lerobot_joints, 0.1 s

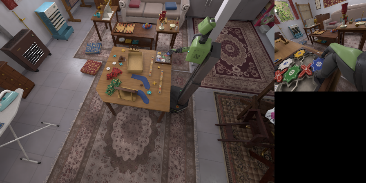R joints -21 38 64 8 104, 367 -481 42, 59 39 -71, 55 -83 0, 32, tips 15 15 124, 15 80 125, 7 45 63, -10 43 56. Torso joints 838. Base. Camera 270 1161 1482, 20 -45 -87, -93 -37 -3
{"j1.pos": -20.9, "j2.pos": 38.4, "j3.pos": 63.6, "j4.pos": 8.5, "j5.pos": 103.7, "grip.pos": 33, "thumb_x.pos": 15.4, "thumb_y.pos": 15.4, "thumb_z.pos": 124.4, "index_x.pos": 15.1, "index_y.pos": 79.6, "index_z.pos": 125.2, "middle_x.pos": 6.6, "middle_y.pos": 45.0, "middle_z.pos": 62.9, "ring_x.pos": -9.8, "ring_y.pos": 42.9, "ring_z.pos": 55.9, "t1.pos": 837.9, "forward.pos": 0.0, "left.pos": 0.0, "turn_left.pos": 0.0}

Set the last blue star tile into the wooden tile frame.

{"j1.pos": -21.0, "j2.pos": 38.5, "j3.pos": 63.9, "j4.pos": 8.2, "j5.pos": 103.8, "grip.pos": 31, "thumb_x.pos": 15.4, "thumb_y.pos": 14.4, "thumb_z.pos": 124.4, "index_x.pos": 15.1, "index_y.pos": 80.6, "index_z.pos": 125.2, "middle_x.pos": 6.6, "middle_y.pos": 45.0, "middle_z.pos": 62.8, "ring_x.pos": -9.8, "ring_y.pos": 43.0, "ring_z.pos": 55.8, "t1.pos": 837.8, "forward.pos": 0.0, "left.pos": 0.0, "turn_left.pos": 0.0}
